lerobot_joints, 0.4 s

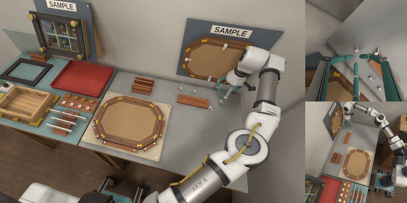R joints 127 46 -117 38 -72 89 58, 756 -497 914, 13 0 -99, -35 93 -5, 26, tips 0 -19 200, 17 10 200, -17 10 199. Torso joints 174. Base. Camera 186 -238 1583, 53 13 -84, 25 -97 1
{"j1.pos": 127.1, "j2.pos": 46.2, "j3.pos": -117.2, "j4.pos": 38.4, "j5.pos": -71.5, "j6.pos": 88.6, "j7.pos": 58.4, "grip.pos": 15, "thumb_x.pos": 0.0, "thumb_y.pos": -19.4, "thumb_z.pos": 199.7, "index_x.pos": 16.8, "index_y.pos": 9.9, "index_z.pos": 199.8, "middle_x.pos": -17.2, "middle_y.pos": 9.7, "middle_z.pos": 199.3, "t1.pos": 173.8, "forward.pos": 0.0, "left.pos": 0.0, "turn_left.pos": 0.0}

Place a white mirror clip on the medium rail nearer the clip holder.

{"j1.pos": 121.9, "j2.pos": 42.6, "j3.pos": -117.5, "j4.pos": 28.5, "j5.pos": -70.2, "j6.pos": 92.1, "j7.pos": 47.5, "grip.pos": 15, "thumb_x.pos": 0.0, "thumb_y.pos": -19.2, "thumb_z.pos": 199.6, "index_x.pos": 16.9, "index_y.pos": 9.3, "index_z.pos": 199.7, "middle_x.pos": -16.7, "middle_y.pos": 9.5, "middle_z.pos": 199.2, "t1.pos": 173.7, "forward.pos": -0.1, "left.pos": 0.1, "turn_left.pos": 0.0}
